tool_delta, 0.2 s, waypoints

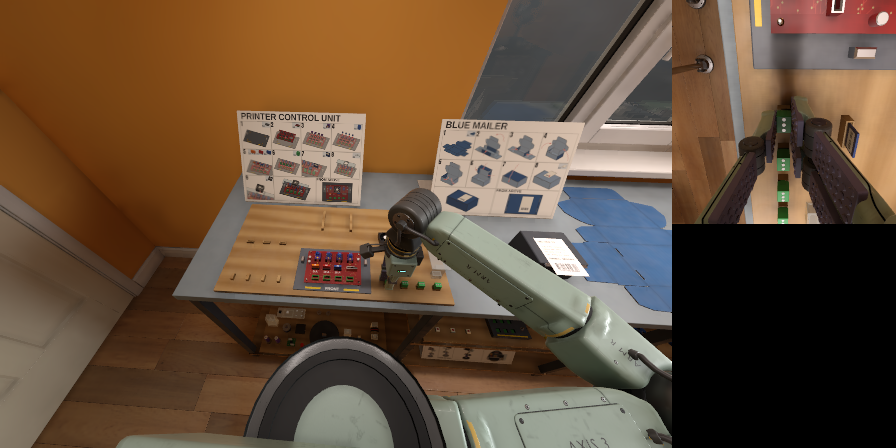R 135 528 280, 0 100 0, 6 0 100, 12. Base. Head 4 48. Camera 569, 0 74 67, 100 0 0

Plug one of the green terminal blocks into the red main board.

R500500500500500500488 B500500500
